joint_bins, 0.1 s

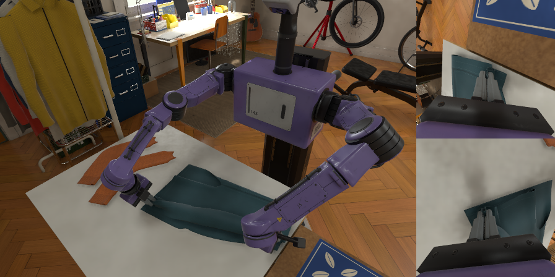R joints 90 10 66 31 -19 -122 -33, 602 -188 830, -38 1 -93, -92 -7 37, 7. L joints 116 28 34 85 -7 -101 -28, 443 234 831, -57 1 -82, 82 7 -57, 6. Torso joints 681. Base. Camera 904 400 1567, -58 -54 -60, -65 76 -5

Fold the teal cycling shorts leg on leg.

129 129 128 130 128 129 129 14 128 128 128 128 128 128 128 19 128 128 128 128
